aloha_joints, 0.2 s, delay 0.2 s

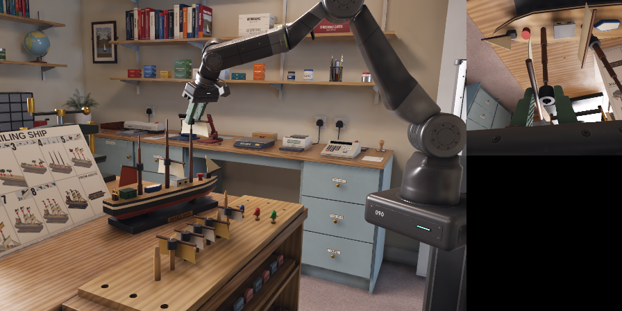R joints 39 46 61 -18 53 -138, 521 -529 292, 12 -42 -90, 96 29 -1, 26. Torso joints 488. Base. Camera 1081 568 403, -54 -82 -18, -84 54 3
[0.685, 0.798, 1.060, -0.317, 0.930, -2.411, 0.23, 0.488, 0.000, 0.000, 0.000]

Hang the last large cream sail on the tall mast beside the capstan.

[0.688, 0.876, 1.152, -0.366, 0.769, -2.339, 0.16, 0.488, 0.000, 0.000, 0.000]
